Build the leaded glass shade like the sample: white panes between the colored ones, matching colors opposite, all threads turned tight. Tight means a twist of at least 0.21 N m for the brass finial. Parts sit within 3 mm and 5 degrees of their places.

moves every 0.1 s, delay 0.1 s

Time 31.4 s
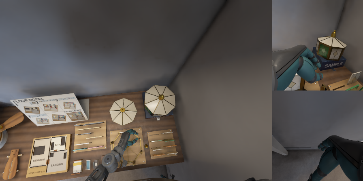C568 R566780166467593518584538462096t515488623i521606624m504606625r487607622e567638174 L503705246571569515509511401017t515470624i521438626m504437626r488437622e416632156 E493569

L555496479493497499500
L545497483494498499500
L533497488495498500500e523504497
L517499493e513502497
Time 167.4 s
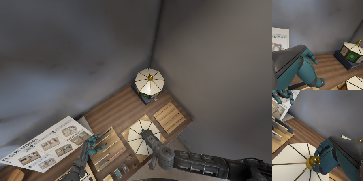C568 R516698247498600505449495586019t513529624i524565625m506563624r490540564e620629214 L445689240565567536549500413032t515486624i515421626m506456574r490460566e369594176 E493569

R498499501500560500500t507520494i498490497m499494498
R498499501500560500500r500500497
R498499501500560500500r500500497
R498499502501561499500t507520494
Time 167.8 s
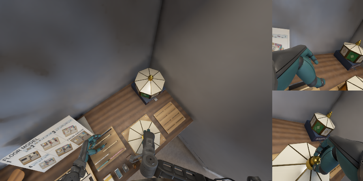C568 R516698247501600505527495596019t513529624i524564625m505562624r490540560e598639193 L445689240565567536549500413032t515486624i515421626m506456574r490460566e369594176 E493569

R498499502500561499500t503510498i499495499m500498499r499500500e422507477
R498499502500560499500t499500500i500501500m500501500r500500502e426503488
R499499502500531500500t499498500i500502500m500503500e465503501
R500499502501487500500t500496500i500504500m500505500
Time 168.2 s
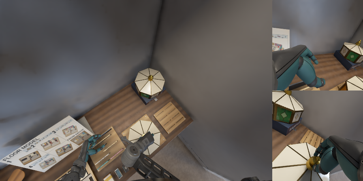C568 R515698246504600503588495547021t512528624i524565626m505563624r490540560e569642182 L445689240565567536549500413032t515486624i515421626m506456574r490460566e369594176 E493569

R502499501501454500500t502489500i500511500m501510500r500500502
R501500500500443499500t503489500i500510500m501511501r500500503e570496523
R500500501500442500500t503493500i500506500m501507501r500500504
R501500501500442500500t502502500i499498500m500500501r500500504
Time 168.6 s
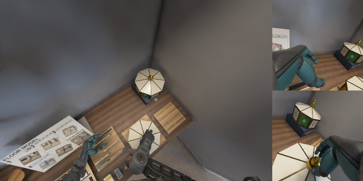C568 R515698247503600505546494589042t514518624i524575626m506575625r490540563e584642188 L445689240565567536549500413032t515486624i515421626m506456574r490460566e369594176 E493569

R501500500500441501500t501514500i499487500m500489500
R500500501500441501500t500514500m500488500
R500500502500441501500t500502500i500498500m500499500
R499500501500442501500t500506498i500498499m500498499r500500499
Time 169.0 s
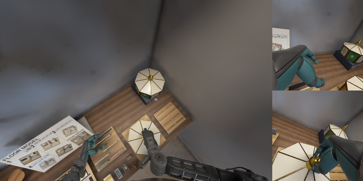C568 R516698247499600505466494594023t515527625i523565626m506565625r490540566e611634204 L445689240565567536549500413032t515486624i515421626m506456574r490460566e369594176 E493569

R500500502500470501500t501514496i499494498m500495498r500500497
R500500501499514501500t502522493i499488496m500489496
R497500500499547501500r500500497
R498499501500559500500r500500497
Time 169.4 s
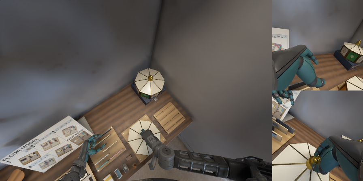C568 R516698247498600504449495586019t515529624i524564625m506564624r490540563e620628215 L445689240565567536549500413032t515486624i515421626m506456574r490460566e369594176 E493569

R499499501500560500500r500500497
R499499501501560500500t505520494i498491498r500500497
R499499501501561500500r500500497e429519461
R499499501500561499500t505519494
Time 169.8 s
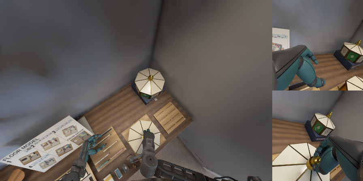C568 R516698247501600505527495596019t514530624i524564625m506564624r490540560e599639194 L445689240565567536549500413032t515486624i515421626m506456575r490460566e369594176 E493569

R499499502500560499500t502509498i499496499m500497499r500500499
R499499502500560499500t499500500i500500499m500501500r500500502
R500499501500546499500t499498500i500502500m500502500e443499492
R500499500500524499500t500496500i500505500m500504500
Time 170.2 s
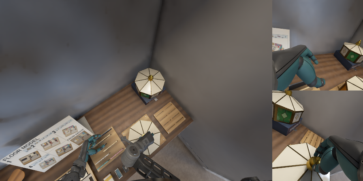C568 R515698247504600503589495546022t513528624i524565625m506565624r490540559e569642183 L445689240565567536549500413032t515486624i515421626m506456574r490460566e369594176 E493569

Rt501490500i500510500m500510500r500500502
Rt502489500i500509500m500509501r500500504
Rt502493500r500500504
Rt501498500r500500504
